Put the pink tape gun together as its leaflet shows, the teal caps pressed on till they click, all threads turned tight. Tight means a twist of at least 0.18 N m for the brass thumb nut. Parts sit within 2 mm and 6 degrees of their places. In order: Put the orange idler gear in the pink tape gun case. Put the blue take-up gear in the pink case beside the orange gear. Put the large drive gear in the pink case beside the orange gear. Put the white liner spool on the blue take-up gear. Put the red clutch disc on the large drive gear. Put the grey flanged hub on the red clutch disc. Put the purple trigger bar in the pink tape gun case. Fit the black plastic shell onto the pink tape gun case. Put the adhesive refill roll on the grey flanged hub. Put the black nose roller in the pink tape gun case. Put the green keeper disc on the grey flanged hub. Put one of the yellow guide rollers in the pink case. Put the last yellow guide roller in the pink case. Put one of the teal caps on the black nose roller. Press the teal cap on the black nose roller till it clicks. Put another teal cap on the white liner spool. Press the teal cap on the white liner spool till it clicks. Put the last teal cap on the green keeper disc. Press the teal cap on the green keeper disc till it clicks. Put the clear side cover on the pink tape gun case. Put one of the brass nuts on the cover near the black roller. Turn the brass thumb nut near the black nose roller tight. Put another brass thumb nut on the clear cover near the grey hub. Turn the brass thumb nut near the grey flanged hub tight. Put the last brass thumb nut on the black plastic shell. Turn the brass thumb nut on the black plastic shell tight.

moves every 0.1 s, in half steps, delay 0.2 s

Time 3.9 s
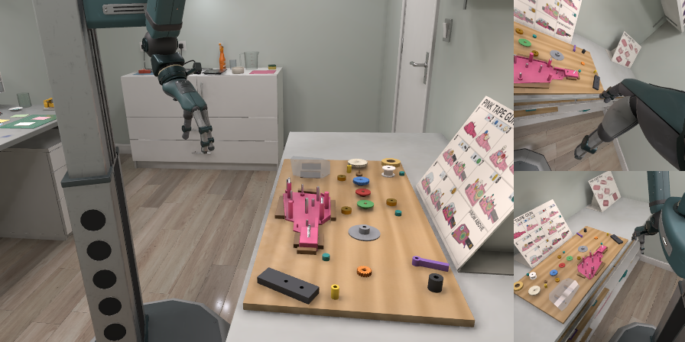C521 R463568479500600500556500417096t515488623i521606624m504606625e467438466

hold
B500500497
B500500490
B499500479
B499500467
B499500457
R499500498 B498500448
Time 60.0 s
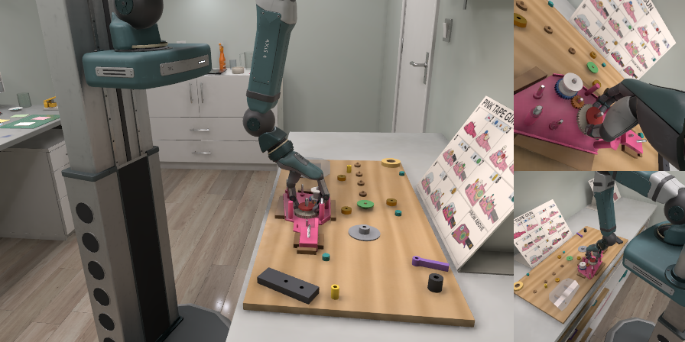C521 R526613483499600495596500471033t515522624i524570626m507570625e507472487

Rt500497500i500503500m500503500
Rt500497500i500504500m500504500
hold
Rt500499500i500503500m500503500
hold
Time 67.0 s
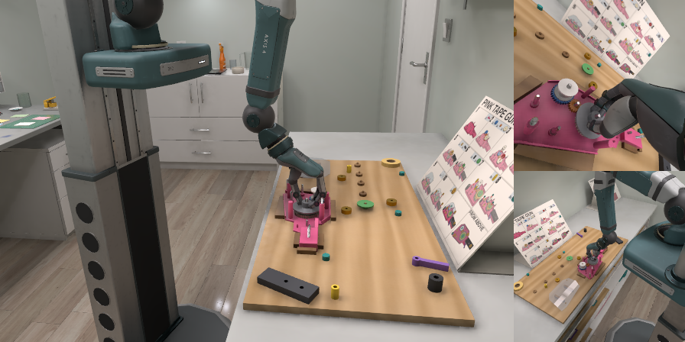C521 R526611483500600500593500464015t516530624i524560625m506560625e506470487

hold
Rt500509498i499495499m500495498
Rt500503499i499498499m500498499
Rt500499500i500501500m500501500
Rt500497500i500503500m500503500
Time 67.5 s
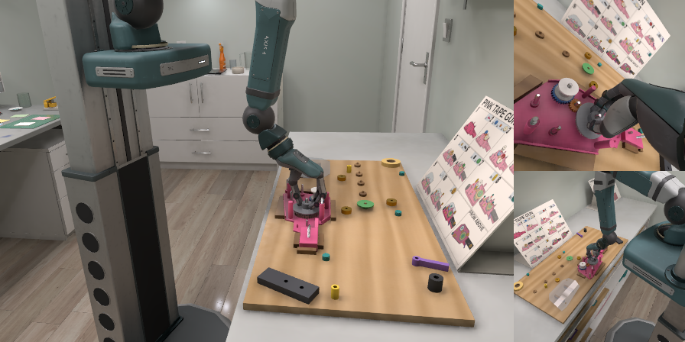C521 R526611483500600500593500464015t515530624i524560625m506560625e506470487

Rt500496500i500504500m500505500
Rt500497500
Rt500499500i500505500m500504500
Rt500501500
R500498500
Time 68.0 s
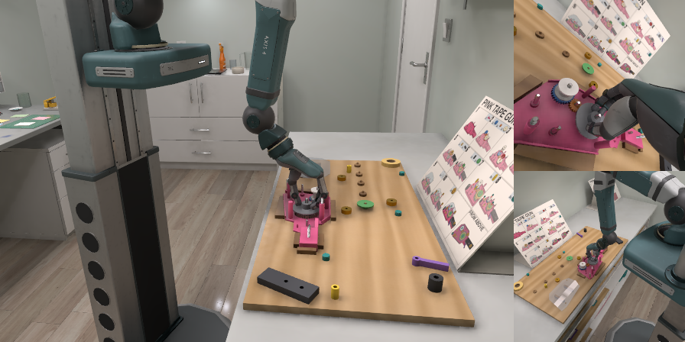C521 R526611483500600500593500464024t515526624i524564625m506565625e506470487

R500488500
R500474500
R506458493502504499500i499500500
R513448481503510496500
R532452456507520492500
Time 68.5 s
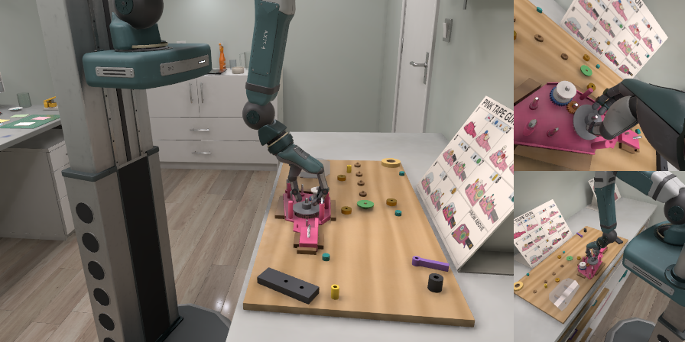C521 R526607483500600500593500464026t515527624i524567625m506567625e506468487

R548468437511530490500
R544490439511528490500
R532508456507520492500
R516510477
R505504491
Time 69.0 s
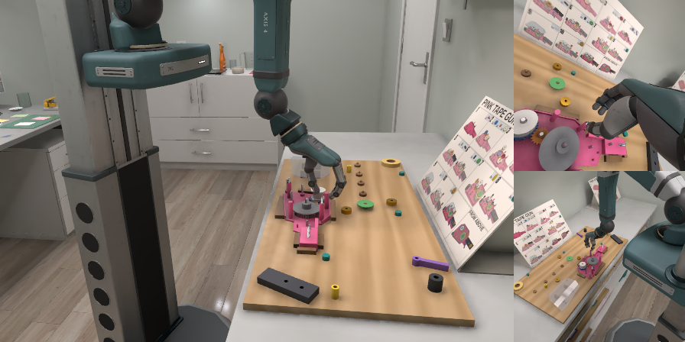C521 R536599471508599507584497446026t515527624i523567625m506567625e500460483

R499500498500500500500
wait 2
Rt500496501i500506501m500497498
Rt499484502i498518502m499484486
Rt500471501i495530501m499479469
Rt500467498i495528498m500481458
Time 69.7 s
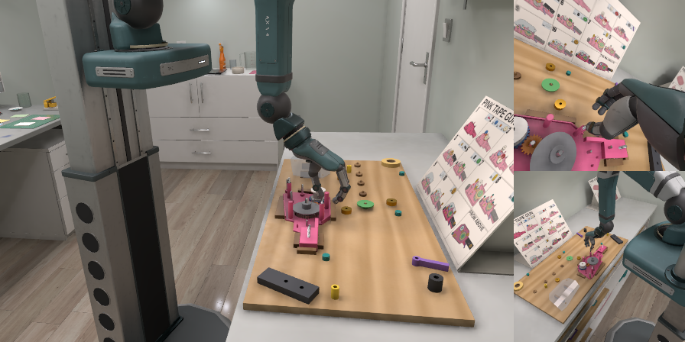C521 R537600470509599508583497444026t515526624i523568626m506566625e501461482

Rt500475497i494521496m501492465
Rt500486497m501497483
Ri497505498m501499494
Rm500500496
R503496496t500510501i499495501
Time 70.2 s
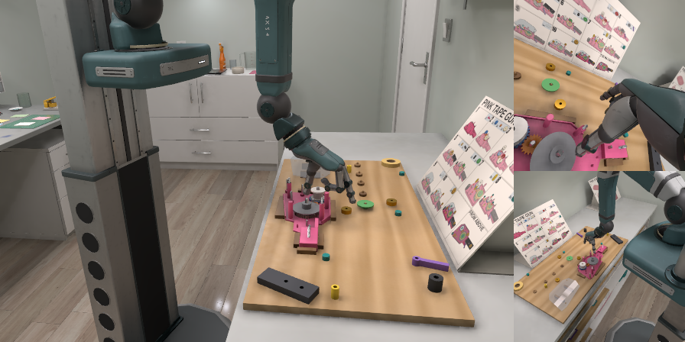C521 R537600470509599508583497444070t515489623i517605624m506544578e501461482

R509484487501506497500t500517502i499483502
R518476474505512496500t500516501i500483501
R535486452509520491500t500512500i500487500
R551502434512528488500t500511500i500490500
R557514424513530485500t500513500i500487500
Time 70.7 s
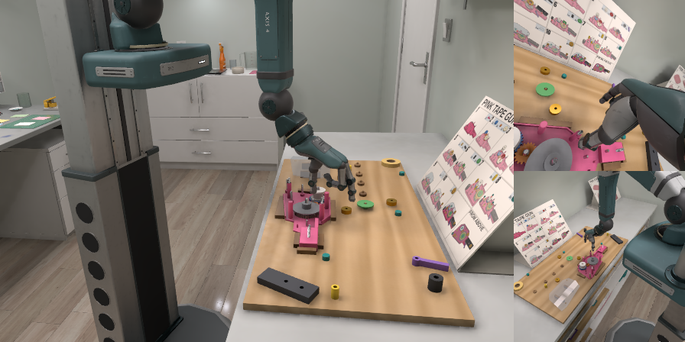C521 R539597467511599509580497440050t515502625i515591626m506544574e499459481

R556518422513530485500t500513500i500487500
R554518423513530485500t500510500i500488500
R553518421513528485500t500509500i500495500
R555518421512528483500t500502500i500495500
R555518421512528483500t500503500i500496500
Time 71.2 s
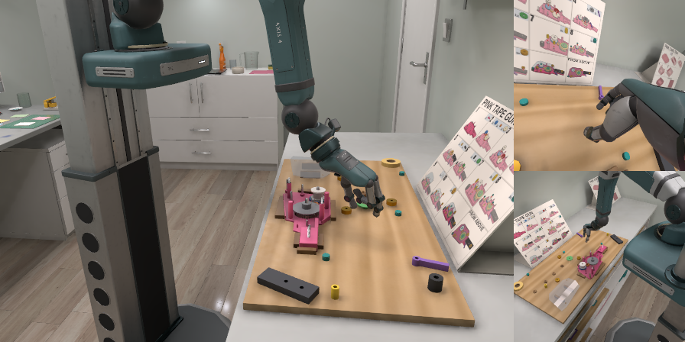C521 R555600449526595516561496421025t515519625i515574625m506543574e499468474

R554518423512526483500t500501500i500497500
R550520428510524484500t501506499i501493499m500500499
R536524445507518488500t500503499i500497499m501500500
R523526465505512491500t500501500i499500500m500500501
R511516481i499503500m500500501
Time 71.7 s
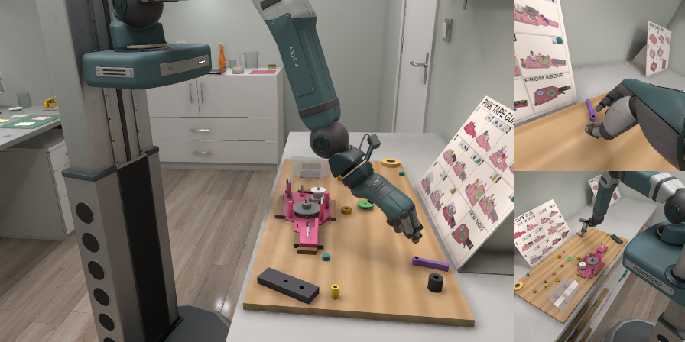C521 R570605429543588518540499408017t515524625i515568625m506543574e499482468

hold
Ri500501500
hold
R500502500
R506512499
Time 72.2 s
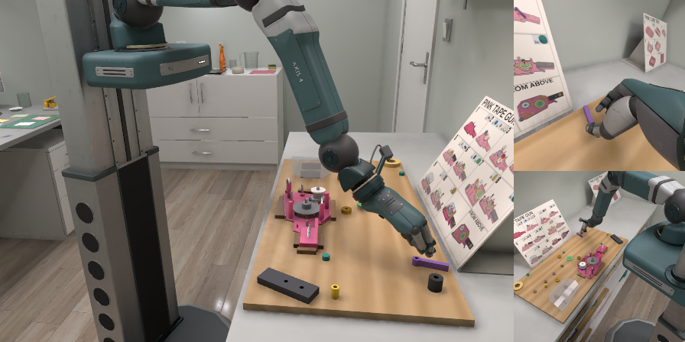C521 R574608425547586518535500406016t515525624i515568625m506543574e499489467

R510522498
R510526498500500500500
R506524499
R503522501
R500520500
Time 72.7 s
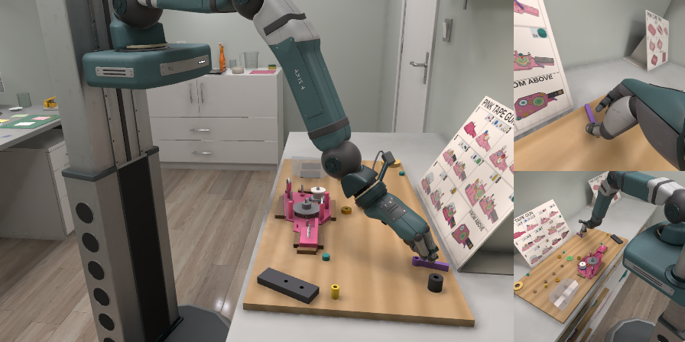C521 R575612424547586518536500407016t515525625i515568625m506543574e500494467

hold
hold
hold
Rt500506500i500496500
hold
Ri500496500
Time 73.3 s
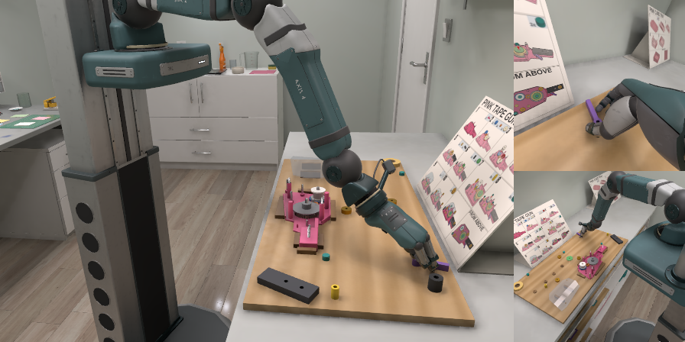C521 R576616424547586518536500407016t515525625i515568625m506543574e500497467

Rt499505500i500496500
Rt499505500i500496500
Rt499505500i500495500
R500502500t500506499i501495500
Rt500506499i501495500
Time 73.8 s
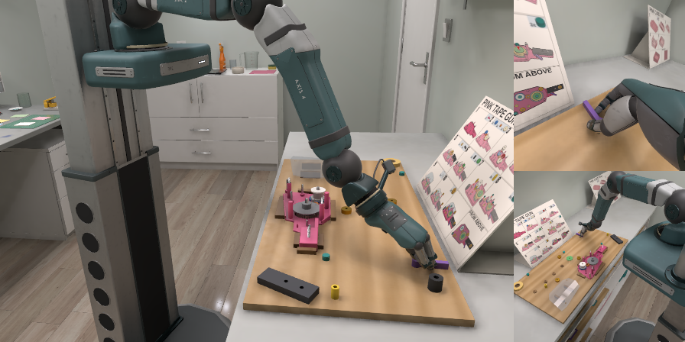C521 R576616424547586518536500407007t515532625i515563625m506543574e500497467

Rt500506499i501495500
Rt499503499i500497499
Rt500508497i501492497m500500498
Rt501513495i502488495m500500497
Rt501511496i502491496
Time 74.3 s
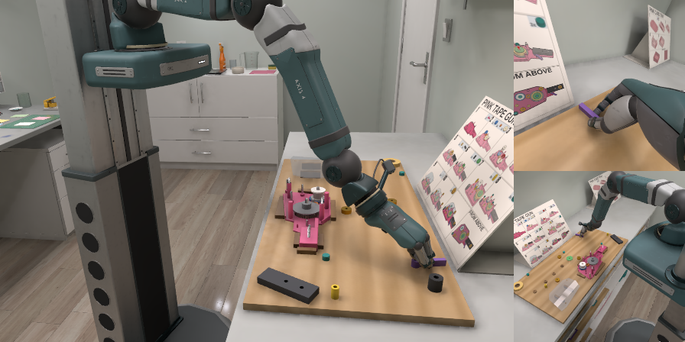C521 R576616424547586518536500407001t516535625i516559626m506543574e500497467

Rt500509497i501493497m500500497
Rt500504499i500497499m500500497
Ri500496499m500500497
Rm500500497
R500500500499498503500m500500497
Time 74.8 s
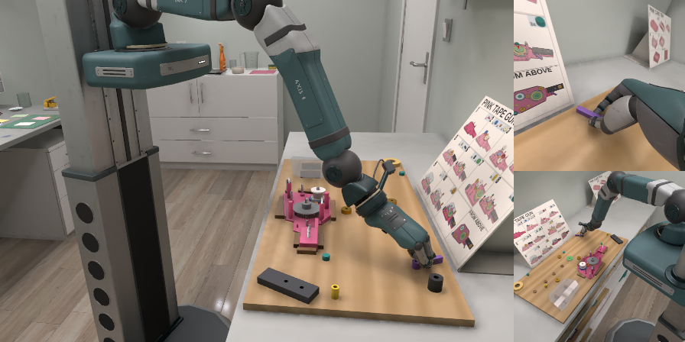C521 R576616424547586518536500407000t516537624i516558625m506544570e500498467

R502498499495492509500
R504498500493484517500m500501498
R504498500492480520500
R503498501491480518500
R503498501494488512500
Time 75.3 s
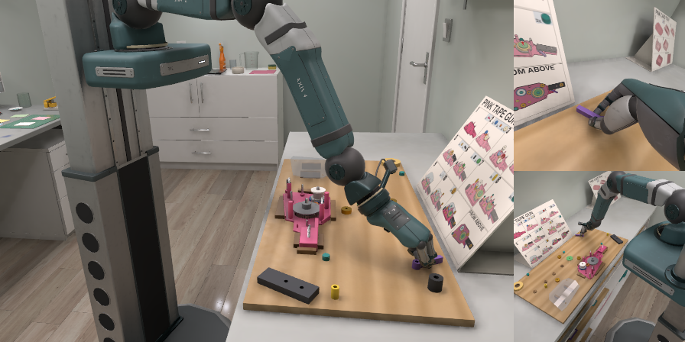C521 R576616424541589518541500409000t516536624i516558625m506544567e500497467

R500500500
hold
hold
Rt500503499i500497499
Rt500501500i500499500
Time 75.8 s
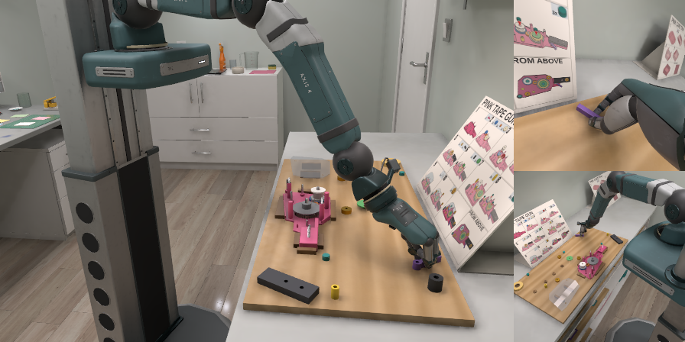C521 R576616424531593518549500413000t516536624i516558625m506545566e500497468

Rt500499500i500501500
Rt500497500i500503500
Rt500497500i500503500
hold
hold
hold
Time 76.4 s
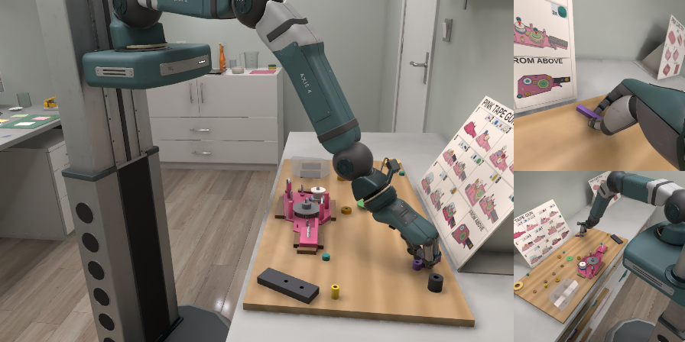C521 R576616424531593518549500413004t515534624i516561625m506545566e500497468

Rt500499500
R500500500502504495500
R497500499505510491500
R496502500507516486500t500499500m500499503
R496502500507518483500t500498500m500498504
R496502500507514486500i500501500m500499505
R496502500504510489500
